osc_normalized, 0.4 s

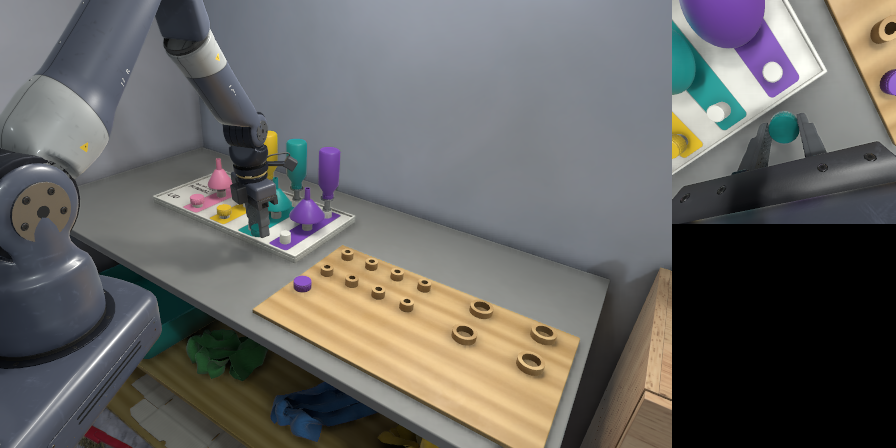R 517 -128 832, 7 -6 -100, -66 -75 0, 35. Base. Camera -334 -433 1326, 87 14 -47, 18 -98 4

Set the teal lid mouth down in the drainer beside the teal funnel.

[0.452, 0.235, 0.021, -0.005, 0.003, 0.297, 0.40, 0.000, 0.000, 0.000]
